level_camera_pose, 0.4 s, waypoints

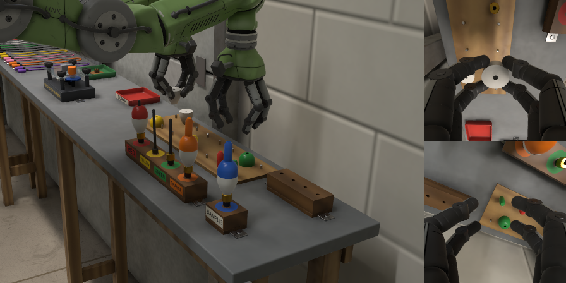R 58 370 1064, 0 100 0, -85 0 53, 42, tips 18 -29 147, 18 29 147, -18 29 147, -18 -29 147. L -84 387 1329, 0 100 1, -85 1 -53, 15, tips 19 16 146, 18 -15 146, -18 -15 146, -18 16 146. Base. Camera 500, 1 36 93, 100 -2 0
R514593516500600500415500553042t500500500i500500500m500500500r500500500 L479597582500600501415501447015t500500500i500500500m500500500r500500500 B500500500

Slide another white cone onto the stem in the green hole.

R522593511500600500406500535042 L480586543500600501415500447000t500498500i500503499m500505498r500496499
